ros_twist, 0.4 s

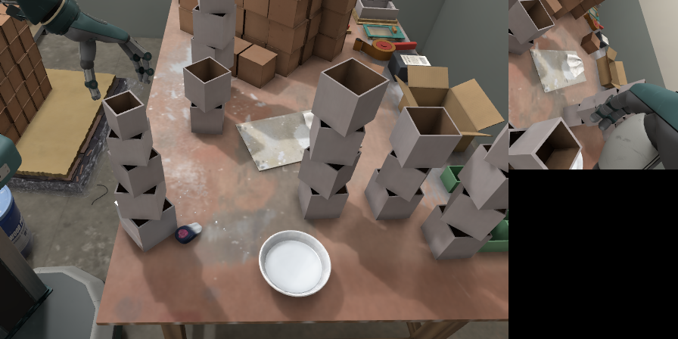R 386 293 1271, 29 -15 -95, 40 91 -3, 81, tips 15 -1 125, 21 95 126, 4 95 125. Base. Camera 831 -154 1709, -23 63 -74, 91 42 8

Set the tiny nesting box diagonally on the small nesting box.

twist: {linear: {x: 0.036, y: -0.061, z: 0.072}, angular: {x: 0.00, y: 0.00, z: -0.17}}
gripper: {position: 0.081}
thumb: {thumb_x: 0.000, thumb_y: 0.000, thumb_z: 0.000}
index: {index_x: 0.000, index_y: 0.000, index_z: 0.000}
middle: {middle_x: 0.000, middle_y: 0.000, middle_z: 0.000}
cmd_vel: {linear: {x: 0.000, y: 0.000}, angular: {z: 0.000}}
